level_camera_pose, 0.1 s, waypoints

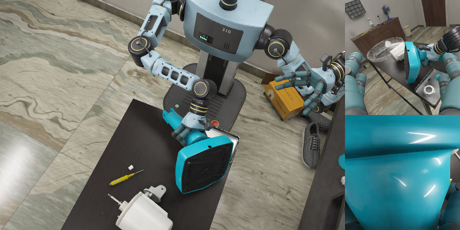R 104 1059 430, -23 63 -74, -86 -49 -14, 19, tips 19 -20 112, 19 15 112, -19 9 107, -19 -9 106. L 407 823 518, -87 17 -45, -38 35 86, 112, tips 19 66 131, 19 -66 131, -19 -66 131, -19 66 131. Camera 1157, 4 88 47, 100 -5 0
R526765357477563426414451486019t500500500i500500500m500500500r500500500 L602706379413517455462535586112t500500500i500500500m500500500r500500500

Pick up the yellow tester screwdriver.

R526769354487557419409460486004t500514489i500485486m500487476r500513479 L602706380413517455462535586112
